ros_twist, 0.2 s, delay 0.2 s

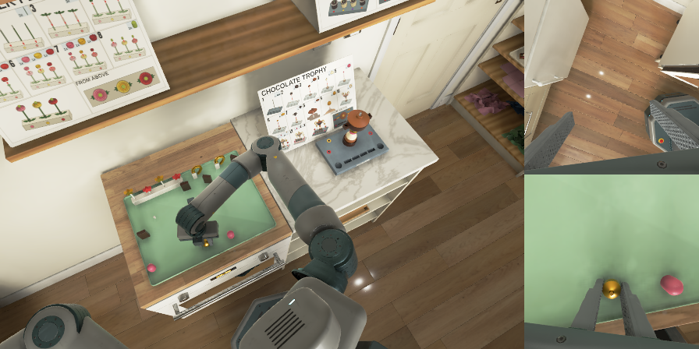R 480 -144 891, 0 0 -100, -80 -60 0, 29. L 560 555 1071, 0 0 -100, 0 -100 0, 128. Base. Camera 119 8 2063, 25 -38 -89, -85 -52 -2

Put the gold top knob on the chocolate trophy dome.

right_twist: {linear: {x: 0.002, y: 0.003, z: 0.035}, angular: {x: 0.00, y: 0.00, z: 0.00}}
right_gripper: {position: 0.022}
left_twist: {linear: {x: 0.000, y: 0.000, z: 0.000}, angular: {x: 0.00, y: 0.00, z: 0.00}}
left_gripper: {position: 0.128}
cmd_vel: {linear: {x: 0.000, y: 0.000}, angular: {z: 0.00}}
